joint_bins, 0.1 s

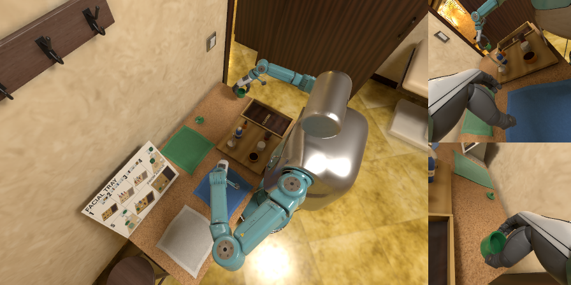R joints 22 50 -14 90 70 -65 -31, 490 -373 107, 0 0 -100, 80 60 0, 53, tips 15 12 124, 21 80 125, 4 80 126. L joints 77 75 -96 133 79 -40 -14, 329 200 163, 0 0 -100, -35 94 0, 70, tips 15 -4 125, 21 -89 126, 4 -90 125. Torso joints 367. Base. Camera 198 559 1223, 21 -41 -89, -88 -48 1

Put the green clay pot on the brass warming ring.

120 132 130 137 136 126 119 102 128 128 128 128 128 128 128 128 128 128 128 128 128 128 128 128 187 128 128 128 128 128 128 128 128 128 128 128 128 128
